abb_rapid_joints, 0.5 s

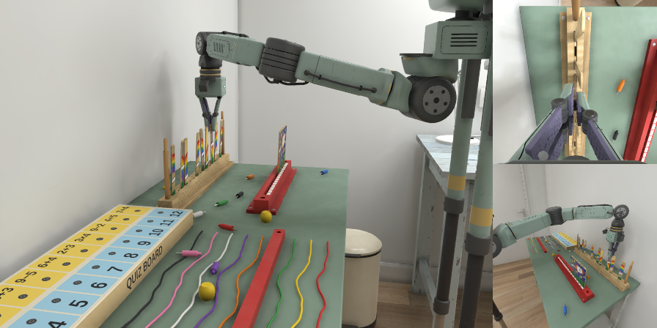R joints -21 104 89 71 -104 -95 39, 817 -166 914, 0 0 -100, -100 0 0, 2. Torso joints 610. Base. Camera 395 1236 1145, 21 -95 -23, -98 -22 0
MoveAbsJ [-20.8,104.4,89.3,70.9,-103.5,-95.1,39.1], vmax, fine, tool0;
g_MoveTo 2.0;
Set_torso [610.1];
Set_base [0.0,0.0,0.0];

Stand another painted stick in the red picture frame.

MoveAbsJ [-22.6,107.1,85.9,73.0,-105.4,-98.4,37.7], vmax, fine, tool0;
g_MoveTo 0.1;
